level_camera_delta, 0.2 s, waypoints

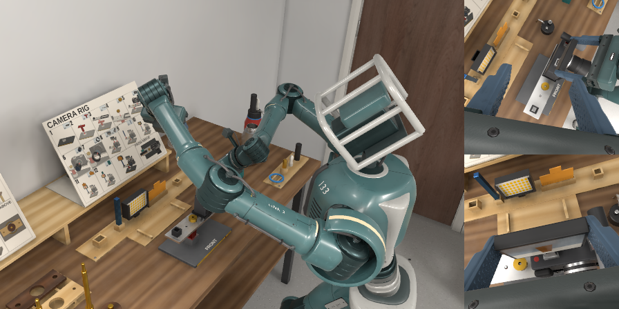R -29 872 1276, -66 66 37, 52 5 85, 91. L -131 678 1194, 16 80 58, 96 1 -27, 66. Base. Camera 1120, 3 53 85, 100 -5 0

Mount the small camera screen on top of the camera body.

R500508499500500500483 L500500500 B500500500
